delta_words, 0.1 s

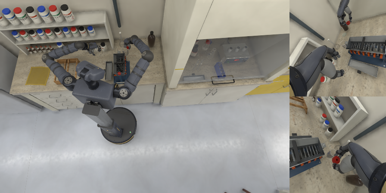R -181 1369 1061, 1 100 0, -68 1 73, 21, tips 15 28 124, 24 65 126, 6 63 125, -10 43 56, -22 42 51. L -473 1306 952, 0 100 0, -64 0 -76, 46, tips 15 -16 124, 24 -77 126, 7 -77 125, -10 -40 66, -21 -39 60. Base. Camera 1690, -1 93 36, 100 1 0

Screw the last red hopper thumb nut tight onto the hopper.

R left 3 down 2 away 1 ccw 1 close 15t502513497i499492498m501496498r500500500l500500500 L right 0 close 1t500500500i500500500m500500500r500500500l500500500 B500500500
